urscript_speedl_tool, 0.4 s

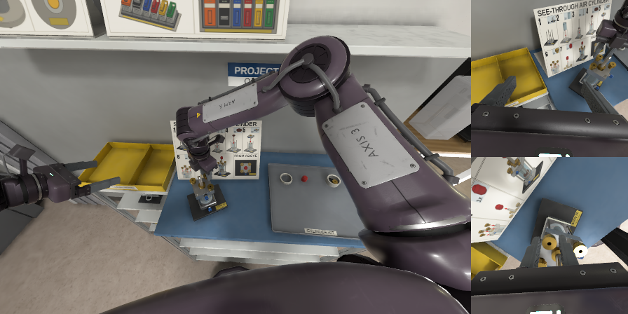R -117 529 357, 1 100 0, 73 -1 -69, 30. L -402 395 274, 42 57 70, 86 0 -51, 110. Base. Camera 704, 0 76 65, 100 0 0

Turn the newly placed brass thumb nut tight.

speedl(in_tool([0.000, 0.000, -0.001, 0.00, 0.00, -2.07]), a=5) # right
rq_move(185) # right
speedl(in_tool([0.000, 0.000, 0.001, 0.00, 0.00, 0.00]), a=5) # left
rq_move(0) # left
set_base([0.000, 0.000, 0.000])
